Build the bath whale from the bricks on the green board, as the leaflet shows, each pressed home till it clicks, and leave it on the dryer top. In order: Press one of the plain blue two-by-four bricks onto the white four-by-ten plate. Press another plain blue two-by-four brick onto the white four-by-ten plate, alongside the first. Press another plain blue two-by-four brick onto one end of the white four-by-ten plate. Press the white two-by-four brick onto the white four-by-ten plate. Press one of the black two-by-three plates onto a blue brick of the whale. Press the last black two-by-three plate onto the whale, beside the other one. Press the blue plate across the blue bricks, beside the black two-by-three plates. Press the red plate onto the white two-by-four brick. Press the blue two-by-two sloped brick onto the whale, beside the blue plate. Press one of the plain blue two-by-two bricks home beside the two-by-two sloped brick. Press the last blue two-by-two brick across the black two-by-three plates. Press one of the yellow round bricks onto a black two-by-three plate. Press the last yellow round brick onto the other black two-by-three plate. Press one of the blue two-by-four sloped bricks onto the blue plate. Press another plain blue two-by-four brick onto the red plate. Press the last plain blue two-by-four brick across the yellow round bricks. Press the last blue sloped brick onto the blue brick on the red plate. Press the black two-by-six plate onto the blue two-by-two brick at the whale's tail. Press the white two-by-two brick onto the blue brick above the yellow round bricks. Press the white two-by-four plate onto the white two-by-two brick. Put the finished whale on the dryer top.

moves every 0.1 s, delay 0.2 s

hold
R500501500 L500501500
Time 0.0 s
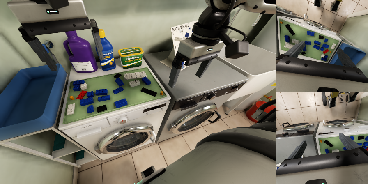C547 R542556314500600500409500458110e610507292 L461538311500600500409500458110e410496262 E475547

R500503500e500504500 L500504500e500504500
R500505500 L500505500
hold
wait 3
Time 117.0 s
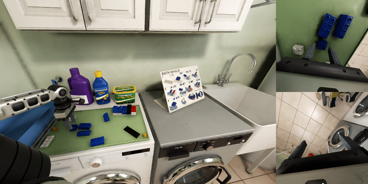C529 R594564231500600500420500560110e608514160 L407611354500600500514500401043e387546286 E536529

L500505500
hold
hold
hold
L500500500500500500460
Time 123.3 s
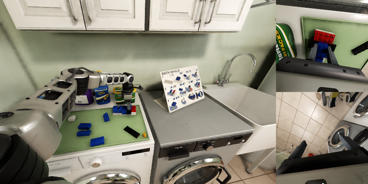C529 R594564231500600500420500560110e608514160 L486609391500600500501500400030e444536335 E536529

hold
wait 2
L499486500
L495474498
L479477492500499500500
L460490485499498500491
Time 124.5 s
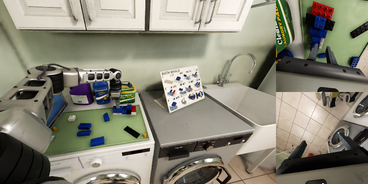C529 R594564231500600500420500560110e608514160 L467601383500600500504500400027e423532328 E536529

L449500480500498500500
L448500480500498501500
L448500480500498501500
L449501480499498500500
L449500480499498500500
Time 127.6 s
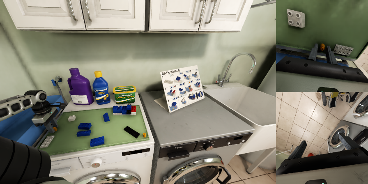C529 R594564231500600500420500560110e608514160 L381617351500600500515500401027e386549281 E536529

hold
hold
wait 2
L500486500
L501471501
L507458503500503500500
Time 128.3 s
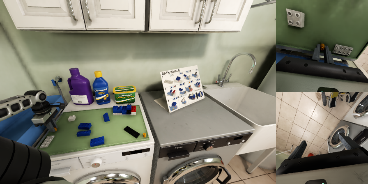C529 R594564231500600500420500560110e608514160 L381616351500600499515499401014e386549281 E536529

L515454507500507500500
L526462512500512500500
L536474516499516500500e505496519
L541487519499519500500
L541495520500519500500
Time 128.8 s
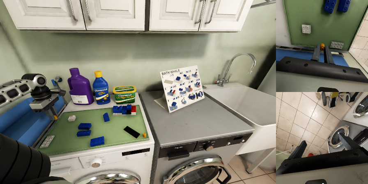C529 R594564231500600500420500560110e608514160 L387597354500600500506500400014e386545282 E536529

L541499518500519500500
L541500518500519500500
L541500518500519500500
L541500519501519499500
L541500518500519499500
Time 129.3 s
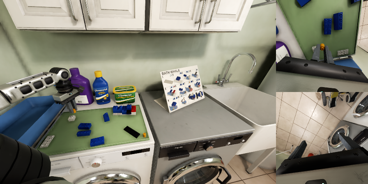C529 R594564231500600500420500560110e608514160 L412593365500600499468499405014e390542295 E536529

L541500518500519500500
L541500519500519500500
L541500519501518500500
L541500518500518499500
L541499518500519499500e528491526
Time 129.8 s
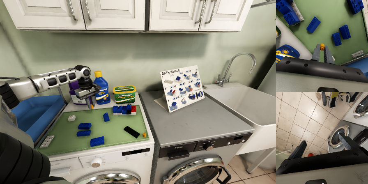C529 R594564231500600500420500560110e608514160 L431593373500600499440499420014e400537309 E536529

L541500519500519500500e529489524
L541499519501519500500
L541500519501519500500
L541500518500519500500
L541500518500519500500
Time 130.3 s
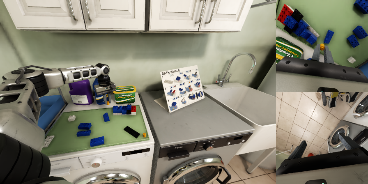C529 R594564231500600500420500560110e608514160 L454593383500600499416500446014e415533323 E536529

L541500519501519500500
L541500519501518499500
L540501518500518499500
L535506516500516500500
L529513513501513500500
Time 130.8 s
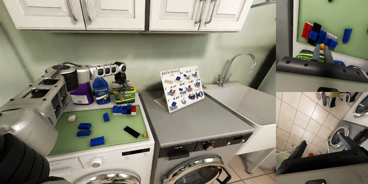C529 R594564231500600500420500560110e608514160 L476594393500600499402500478014e436532333 E536529

L517519508501508500500
L507520503501504500500
L501513501
L501505501
L500501500
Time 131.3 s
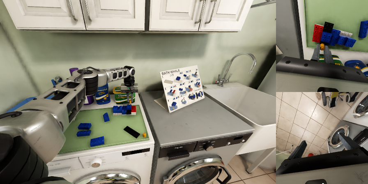C529 R594564231500600500420500560110e608514160 L488601398500600500400500498014e453537336 E536529

hold
hold
L500500500
hold
L500503500
Re500500499 L500506499e502499500
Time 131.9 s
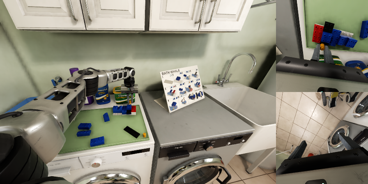C529 R594564231500600500420500560110e608514160 L488602398500600500400500498014e453538336 E536529

L500509499
L500509500
L500508499
L500505499
L500503499
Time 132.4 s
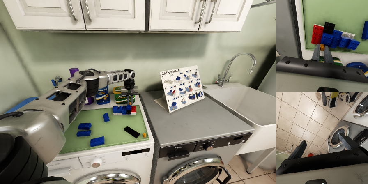C529 R594564231500600500420500560110e608514160 L488606398500600500400500498014e453538336 E536529

L500502500
L500502500
hold
hold
hold
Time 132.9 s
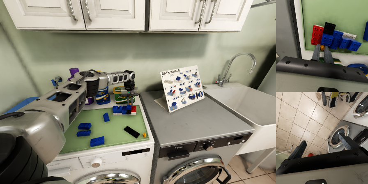C529 R594564231500600500420500560110e608514160 L488607398500600500400500498014e453539336 E536529

L500502500
L500504500
L500506500
L500507500
L500507500
hold
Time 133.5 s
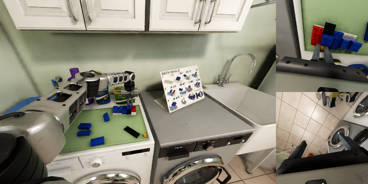C529 R594564231500600500420500560110e608514160 L488609398500600500400500498014e453540336 E536529

L500503500
L500501500
hold
hold
L500501500500500500510
L500501500500500500506
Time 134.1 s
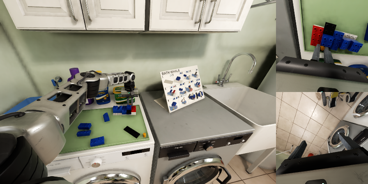C529 R594564231500600500420500560110e608514160 L488609398500600500400500498014e453540336 E536529

hold
hold
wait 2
L501486500
L502475497
L507478482500499500500
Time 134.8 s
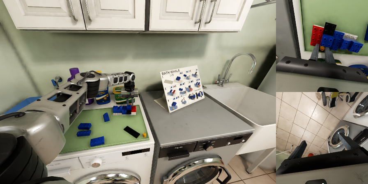C529 R594564231500600500420500560110e608514160 L488609398500600500400500498020e453540336 E536529

L513490465499497500503
L517496455499497500500e473489495
L519498451500497500500e477490495
L519500449500496500500e483493496
L519501449499496500500
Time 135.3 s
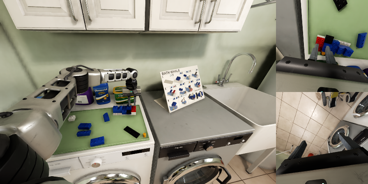C529 R594564231500600500420500560110e608514160 L493601385500600500400500495023e443534335 E536529

L519501450499497500500
L520500450499497500500
L520500449499496500500
L519500450499496500500
L516505458e508497502
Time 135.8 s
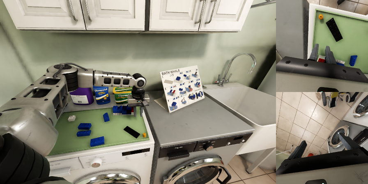C529 R594564231500600500420500560110e608514160 L503601358500600500401500489023e437532333 E536529

L512512469500498500500
L507518482
L503521493
L501515499499500499500
L500507501
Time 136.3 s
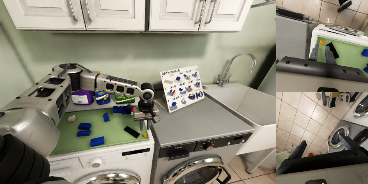C529 R594564231500600500420500560110e608514160 L510605339500600501401500484023e441532334 E536529

hold
hold
L499507500
L499514500
L499517500
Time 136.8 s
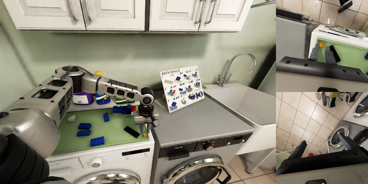C529 R594564231500600500420500560110e608514160 L510609339500600500401500484023e441534334 E536529

L500515501
L500510501
L500505500
hold
hold
